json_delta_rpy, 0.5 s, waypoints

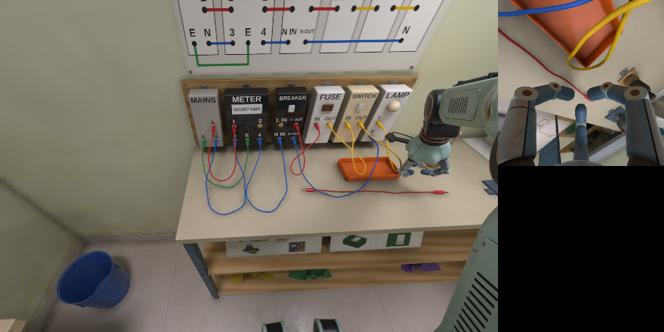R 469 -336 80, 9 -33 -94, 25 -91 34, 22, tips 0 -19 132, 17 9 132, -16 9 133. Base. Camera 75 205 535, 70 -4 -72, -6 -100 0

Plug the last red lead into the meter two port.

{"arm": {"position": {"x": -31.5, "y": -93.2, "z": -21.2}, "rotation": {"roll": 0.4, "pitch": 0.1, "yaw": -19.8}, "grip": 0.16, "thumb": {"thumb_x": 0.0, "thumb_y": -0.3, "thumb_z": 0.4}, "index": {"index_x": 0.1, "index_y": 0.0, "index_z": -0.1}, "middle": {"middle_x": -0.1, "middle_y": 0.1, "middle_z": -0.1}}}
